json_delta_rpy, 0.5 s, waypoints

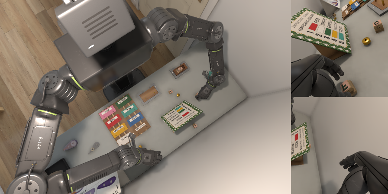R 457 -85 343, 0 0 -100, 72 69 0, 81, tips 13 -10 103, 18 89 104, 3 90 105, -11 90 102, -24 88 86. L 377 382 39, 0 0 -100, -41 91 0, 33, tips 13 -17 105, 20 -63 105, 5 -62 105, -9 -34 55, -18 -33 50. Base. Camera 326 -28 1162, -12 8 -99, 55 84 1

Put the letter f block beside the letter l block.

{"right": {"position": {"x": 0.1, "y": -0.1, "z": -0.1}, "thumb": {"thumb_x": 0.0, "thumb_y": 0.1, "thumb_z": 0.0}, "ring": {"ring_x": 0.0, "ring_y": -0.1, "ring_z": 0.0}}, "left": {"position": {"x": -0.4, "y": 0.4, "z": -14.9}, "rotation": {"roll": 0.2, "pitch": -0.1, "yaw": 0.1}, "grip": 0.36, "thumb": {"thumb_x": 0.0, "thumb_y": -2.0, "thumb_z": 0.0}, "index": {"index_x": 0.0, "index_y": 3.6, "index_z": -0.2}, "middle": {"middle_x": 0.0, "middle_y": 2.6, "middle_z": 0.0}, "ring": {"ring_x": 0.0, "ring_y": 0.0, "ring_z": 0.8}, "little": {"little_x": 0.5, "little_y": -0.4, "little_z": 0.5}}, "base": {"forward": 0.1, "left": 0.0, "turn_left": 0.0}}
